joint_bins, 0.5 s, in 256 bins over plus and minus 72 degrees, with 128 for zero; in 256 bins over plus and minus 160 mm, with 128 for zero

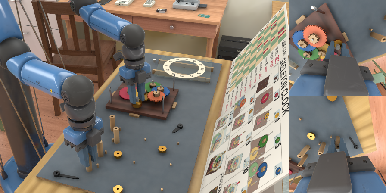R joints 25 14 85 -1 -99 -5, 476 -415 52, 0 0 -100, -34 -94 0, 15. L joints -35 27 66 1 -88 -5, 511 -109 62, 7 -6 -100, -64 -77 0, 24. Torso joints 801. Base. Camera 822 -965 685, -26 79 -56, 95 31 0

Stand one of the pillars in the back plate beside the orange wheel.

128 128 128 128 128 128 0 128 128 128 128 128 128 54 128 128 128 128
